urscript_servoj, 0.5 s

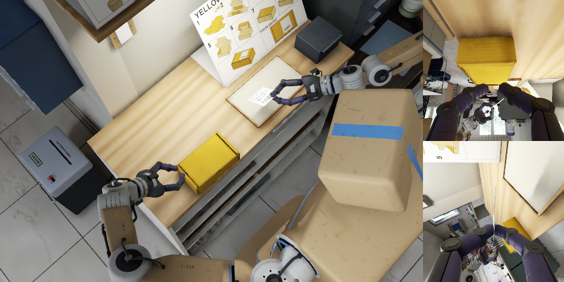R joints 69 69 -111 129 15 -19 -94, 414 -173 135, 66 65 -38, -52 4 -85, 0, tips 0 -6 145, 0 6 146. L joints 96 46 -119 78 -29 48 -41, 452 212 110, -3 -77 -64, 100 -4 0, 14, tips 0 16 146, 0 -15 147. Torso joints 483. Base. Camera 0 394 1347, 33 -24 -91, -69 -72 -6
servoj([1.2109, 1.1965, -1.9314, 2.2582, 0.2540, -0.3307, -1.6434]) # right
rq_move(255) # right
set_thumb([0.000, -0.006, 0.145]) # right
set_index([0.000, 0.006, 0.146]) # right
servoj([1.6671, 0.8052, -2.0827, 1.3623, -0.4992, 0.8404, -0.7175]) # left
rq_move(227) # left
set_thumb([0.000, 0.016, 0.146]) # left
set_index([0.000, -0.015, 0.147]) # left
set_torso([0.483])
set_base([0.000, 0.000, 0.0000])

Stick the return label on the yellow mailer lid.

servoj([1.2632, 0.6622, -1.8542, 2.1975, 0.0925, -0.8167, -1.3428]) # right
set_thumb([0.000, 0.004, 0.141]) # right
set_index([0.000, -0.008, 0.139]) # right
servoj([1.6675, 0.8072, -2.0823, 1.3651, -0.4990, 0.8395, -0.7176]) # left
rq_move(226) # left
set_base([0.000, 0.000, -0.0001])
